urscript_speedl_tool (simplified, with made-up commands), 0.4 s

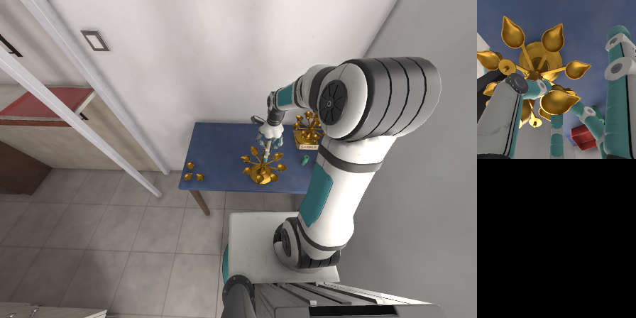R 151 630 505, 0 100 -2, 100 0 6, 35, tips 0 -25 146, 95 -31 143, 15 20 146, -15 22 146, -98 -32 141. Base. Camera 846, 0 84 55, 100 0 0

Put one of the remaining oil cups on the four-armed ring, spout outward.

speedl(in_tool([0.000, 0.000, 0.000, 0.00, 0.00, 0.00]), a=5)
rq_move(192)
set_thumb([0.000, -0.010, 0.002])
set_index([0.000, 0.000, 0.000])
set_middle([0.006, 0.007, 0.002])
set_ring([-0.008, 0.008, 0.002])
set_little([0.006, 0.002, 0.004])
set_base([0.000, 0.000, 0.000])
